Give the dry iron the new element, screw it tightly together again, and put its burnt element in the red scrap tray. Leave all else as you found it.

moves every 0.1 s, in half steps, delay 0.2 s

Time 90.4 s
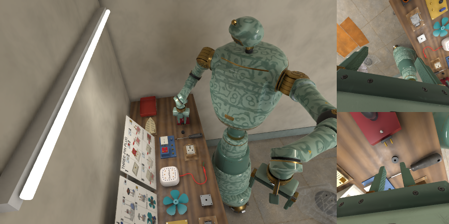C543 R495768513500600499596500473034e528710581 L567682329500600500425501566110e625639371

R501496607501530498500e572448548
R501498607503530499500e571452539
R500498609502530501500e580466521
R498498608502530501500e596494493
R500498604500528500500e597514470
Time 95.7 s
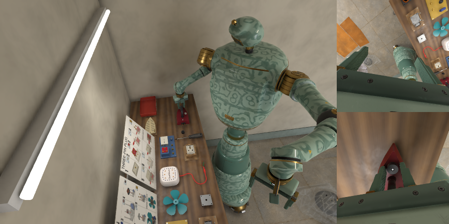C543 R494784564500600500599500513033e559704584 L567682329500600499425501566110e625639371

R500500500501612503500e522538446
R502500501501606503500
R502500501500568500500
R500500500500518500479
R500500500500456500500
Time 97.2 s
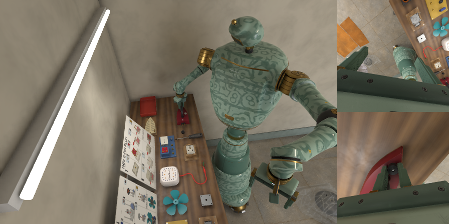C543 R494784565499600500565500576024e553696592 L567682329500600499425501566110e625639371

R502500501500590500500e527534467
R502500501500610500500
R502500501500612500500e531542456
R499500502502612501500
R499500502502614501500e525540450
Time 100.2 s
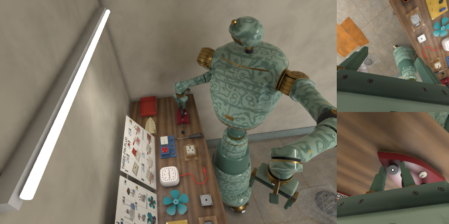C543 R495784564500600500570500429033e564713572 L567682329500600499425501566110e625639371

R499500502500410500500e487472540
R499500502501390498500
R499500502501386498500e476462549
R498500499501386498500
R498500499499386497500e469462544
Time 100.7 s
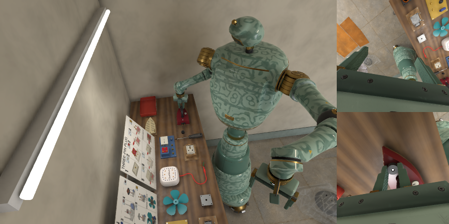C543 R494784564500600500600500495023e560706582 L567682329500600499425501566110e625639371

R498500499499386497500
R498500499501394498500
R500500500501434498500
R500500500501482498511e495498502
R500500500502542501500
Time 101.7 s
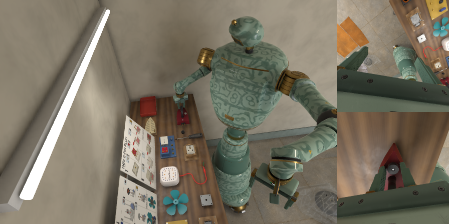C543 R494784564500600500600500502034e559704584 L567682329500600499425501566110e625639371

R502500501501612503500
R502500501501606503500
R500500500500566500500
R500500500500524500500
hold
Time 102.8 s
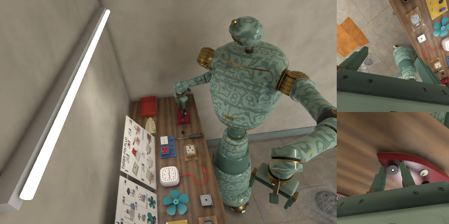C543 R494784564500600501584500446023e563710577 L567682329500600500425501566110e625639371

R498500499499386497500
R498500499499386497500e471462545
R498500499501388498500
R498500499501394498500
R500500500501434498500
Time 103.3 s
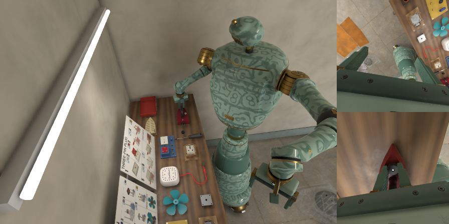C543 R494784564500600500589500546022e556699589 L567682329500600499425501566110e625639371

R500500500501482498511
R500500500501542498500e515520482
R500500500502590501500
R502498501501610503500e535542457
R502498501501614503500
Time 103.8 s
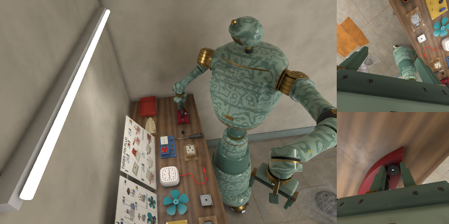C543 R494784564500600500580500561033e555700589 L567682329500600499425501566110e625639371

R502500501500612500500e527540455
R500500500500614500500
R500500500500612500500e521538448
R502500501501604503500
R502502501502566501500
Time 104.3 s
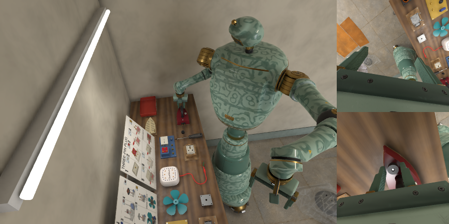C543 R494784564500600500588500452033e563710576 L567682329500600499425501566110e625639371

R500500500500516500479
R499500502500458500500
R500500500500412500500e487472542
R497500501501390498500
R497500501501386498500e476464549
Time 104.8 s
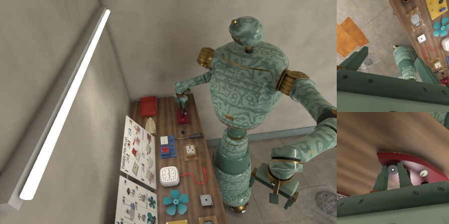C543 R494784564500600500584500446023e563709577 L567682329500600499425501566110e625639371

R498500499501386498500
R498500499501386498500e470462542
R498500499499386497500
R498500499499396497500e465464536
R500500500501434498500
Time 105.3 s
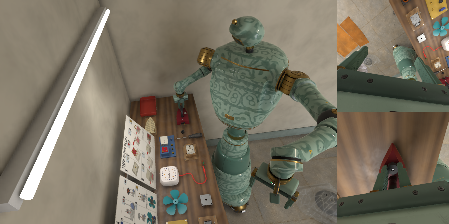C543 R495784564499600500589500546023e555699589 L567682329500600499425501566110e625639371

R500500500501482498511
R500500500501542498500
R500500500500590500500e526534469
R500498500500610500500
R502498501502614501500e532542454
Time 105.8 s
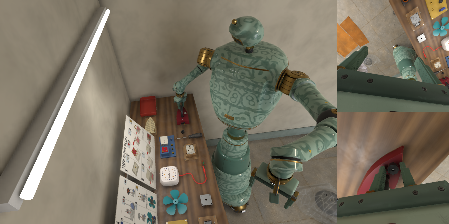C543 R494784564500600500580500561033e555699589 L567682329500600499425501566110e625639371

R501500503502614501500
R502502501502612501500e528542448
R502500501502612501500
R500500500501606503500
R500500500499568502500
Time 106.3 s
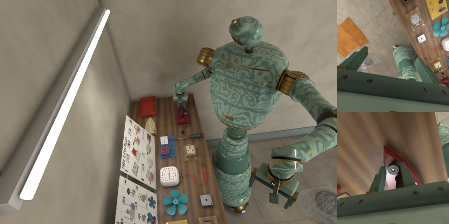C543 R494784564500600500592500462033e563710576 L567682329500600499425501566110e625639371

R500500500500518500479e503508486
R499500502501456498500
R499500502501410498500
R499500502500390500500e481464551
R499500502498386499500
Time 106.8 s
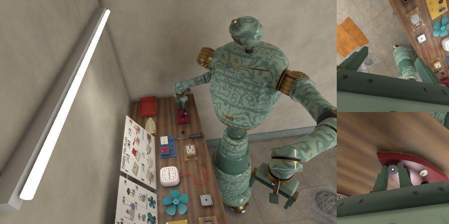C543 R494784564500600500584500446023e562709577 L567682329500600499425501566110e625639371

R497500501501386498500e472462547
R497500501501386498500
R497500501501386498500e465460543
R497500501499392497500
R499500502501432498500
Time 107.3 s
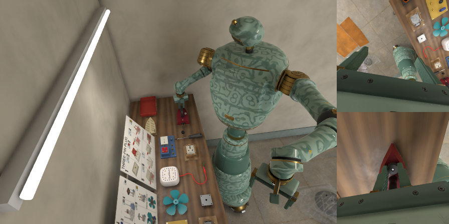C543 R495784564499600500589500545023e556699589 L567682329500600499425501566110e625639371

R500500500501482498511e492496504
R500500500501542498500
R500500500500588500500e526534469
R500500500502608501500
R502498501502612501500e531542456
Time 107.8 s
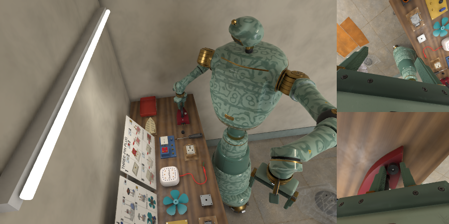C543 R494784564500600500580500560034e555699589 L567682329500600499425501566110e625639371

R502498501502614501500
R502500501499614502500e527538450
R500502500499612502500
R502502501502604501500e518536447
R502500501502566501500
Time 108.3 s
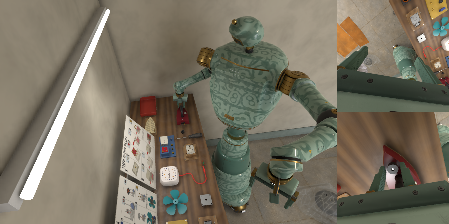C543 R494784564500600500588500452034e563710577 L567682329500600499425501566110e625639371

R500498500500518500479
R499500502500458500500
R499500502501410498500
R499500502501390498500e479466550
R499500502501386498500
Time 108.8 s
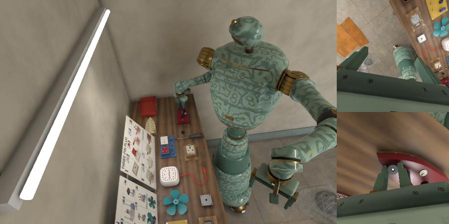C543 R494784564500600500589500455023e562709577 L567682329500600499425501566110e625639371

R499500502501386498500
R499500502499386497500e469460544
R497500501499386497500
R497500501501394498500
R499500502501432498500e476476523
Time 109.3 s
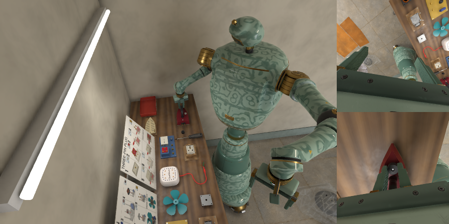C543 R495784564500600500589500545023e555699589 L567682329500600499425501566110e625639371

R500500500501482498511
R500500500501542498500
R499500502500588500500e526534469
R500500500502610501500
R502500501502612501500e531542456
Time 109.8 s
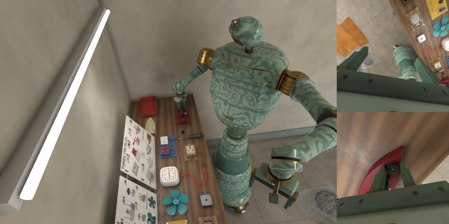C543 R494784564500600500580500560034e555699589 L567682329500600499425501566110e625639371

R502500501501614503500
R502500501499614502500e527540450
R500500500500612500500
R502500501500604500500e517536449
R502500501502566501500
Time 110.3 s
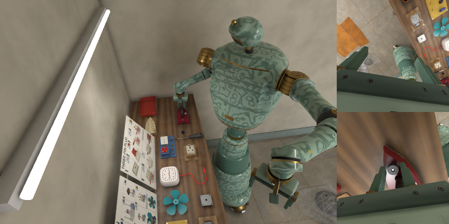C543 R494784564500600500592500461034e563710577 L567682329500600499425501566110e625639371

R501500498502526501500
R500500500
hold
hold
hold
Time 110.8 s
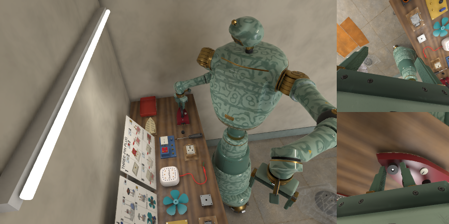C543 R494784564500600500570500428034e564713572 L567682329500600499425501566110e625639371

R500500500500452500479
R497500501499406497500
R499498502499388497500e476462553
R497498501499386497500
R498498499501386498500
R500498500501388498500e471462543
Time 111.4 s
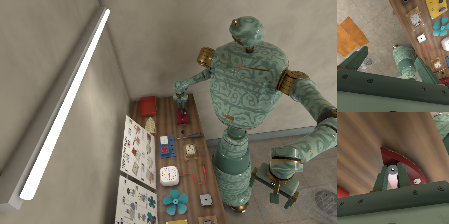C543 R494784564500600500600500495022e560705582 L567682329500600499425501566110e625639371

R500498500499388497500
R500498500499394497500e465464536
R500498500501432498500
R500498500501482498511
R500498500500542500500
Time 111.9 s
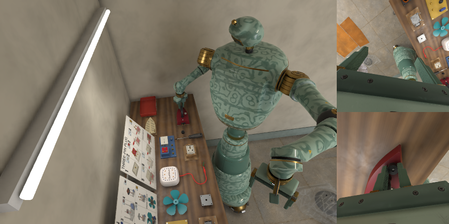C543 R494784564500600500565500576022e553696592 L567682329500600499425501566110e625639371

R500500500500590500500e526532469
R502500501502610501500
R502500501502614501500e532542454
R502500501502612501500
R502500501499612502500e527540450
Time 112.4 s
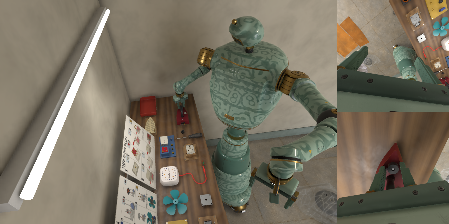C543 R494784564500600500597500523033e559704585 L567682329500600499425501566110e625639371

R500500500499614502500
R500500500502606501500e517536449
R502500501502566501500
R500500500500516500479
R499500502500456500500
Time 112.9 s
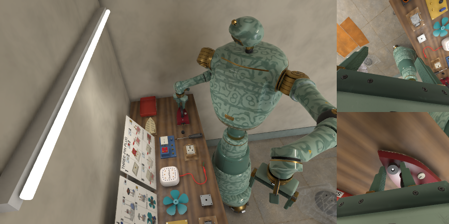C543 R494784564500600500573500431033e564712572 L567682329500600499425501566110e625639371

R499500502501412498500e484472543
R499500502501390498500
R499500502501386498500e476462549
R499500502501386498500
R499500502499386497500e469462544
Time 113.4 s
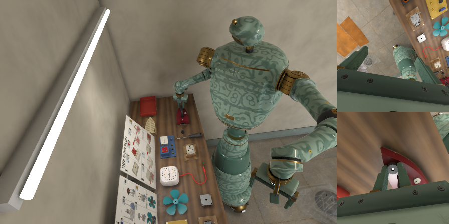C543 R494784564500600500600500494023e560705582 L567682329500600499425501566110e625639371

R499500502499388497500
R499500502501394498500
R499500502501432498500
R499500502501482498511e492498504
R499500502501542498500
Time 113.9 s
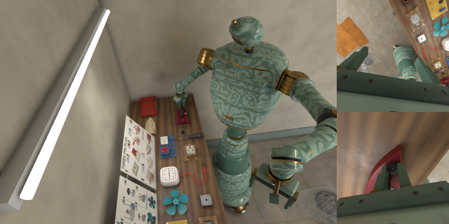C543 R495784564499600500568501574022e553696592 L567682329500600499425501566110e625639371

R499500502502590501500e526534469
R499500502502610501500
R500500500502614501500e529542455
R500500500500614500500
R502500501499612502500e528540448
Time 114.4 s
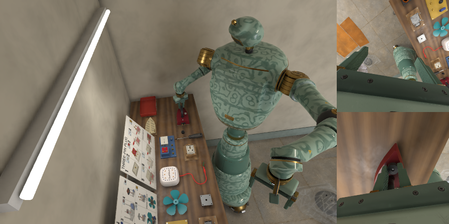C543 R494784564500600500597500523034e559703585 L567682329500600499425501566110e625639371

R502500501502612501500
R503500499502606501500
R500500500500566500500e511524466
R499500502500516500479
R499500502500458500500
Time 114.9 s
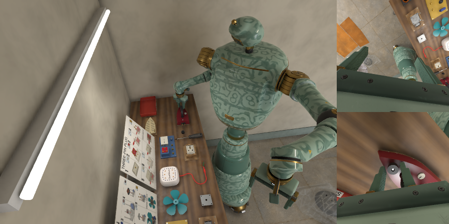C543 R494784564500600500571500430033e564712573 L567682329500600499425501566110e625639371

R500500500500412500500
R500500500501390498500e479464552
R500500500501386498500
R500500500501386498500e474462546
R500498500499386497500
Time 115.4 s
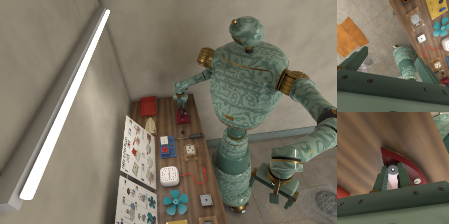C543 R494784564500600500599500485024e560705583 L567682329500600499425501566110e625639371

R500498500499388497500e466460541
R500500500501394498500
R500500500501432498500
R500500500501482498510
R500500500501544498509e514520484
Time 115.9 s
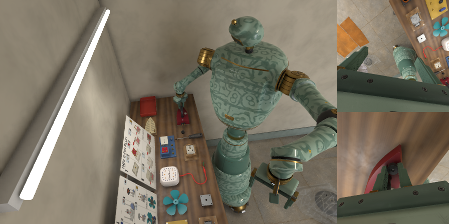C543 R494784564499600500567501574024e553696592 L567682329500600499425501566110e625639371

R500498500500590500500
R502498501502610501500e532540461
R502500501502612501500
R502500501502612501500e528542453
R500500500500614500500
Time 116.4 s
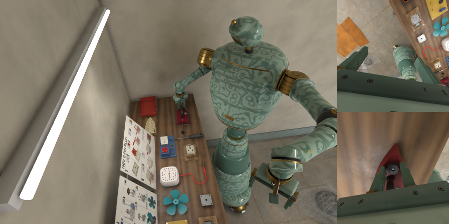C543 R494784564500600500597500523033e559703585 L567682329500600499425501566110e625639371

R500500500499614502500e522540446
R500500500501606503500
R502500501502566501500
R502500501500518500479
R499500502500464500500
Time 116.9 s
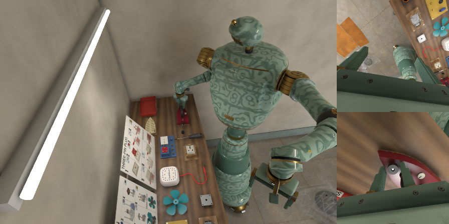C543 R494784564500600500573500431033e564712573 L567682329500600499425501566110e625639371

R499500502501424498500e487476536
R497498501501406498500
R497498501501402498500
R497498501501402498500e478468541
R500498500499404497500
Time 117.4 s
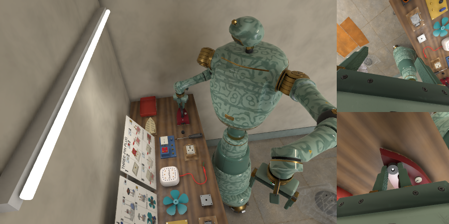C543 R494784564500600500597500475024e561706582 L567682329500600499425501566110e625639371

R500496500499404497500
R500496500501404498500e472466535
R500496500501404498500e476474525
R500496500501410498500e487488512
R502496501501444498500
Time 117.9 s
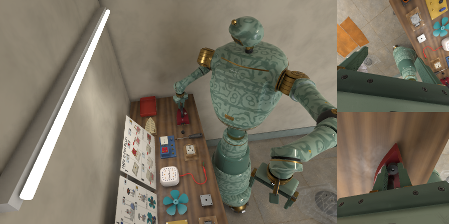C543 R494784564499600500580501560024e555698590 L567682329500600499425501566110e625639371

R502498501501478498500
hold
hold
R500480500500502500500e516508491
R500460500500506500500e529510485
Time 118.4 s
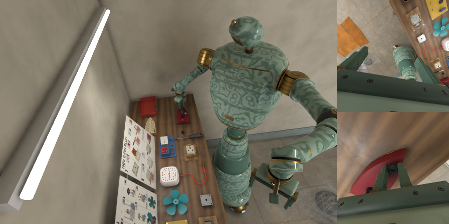C543 R494783564500600500555500583024e553697591 L567682329500600499425501566110e625639371

R503436499500516500500e538514478
R500424500500524500500e538520472
R491434507500526500500e520524473
R477456517500526500500e495522483
R453480534500528500500e465518498
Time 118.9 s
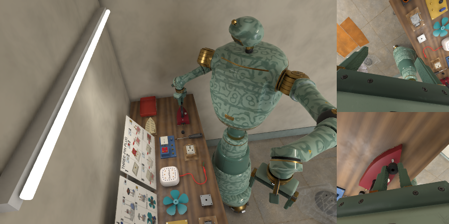C543 R494769564500600500565500576024e562701586 L567682329500600499425501566110e625639371

R434498546500532500500e442514506
R431520547500534500500e441520497
R445542539502536501500
R468570524502538501500
R488590510501538503500
